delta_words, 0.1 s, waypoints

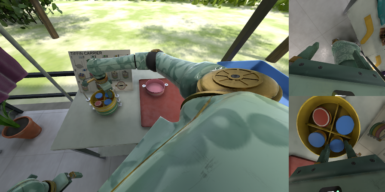R -237 485 404, -1 100 0, -66 -1 75, 45. L -358 617 -57, 0 100 0, 65 0 76, 110. Base. Head -50 52. Camera 1386, 0 78 62, 100 0 0

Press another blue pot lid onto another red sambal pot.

R down 12 cw 1 tipright 1 close 9 L away 1 tipaway 0 B500500500
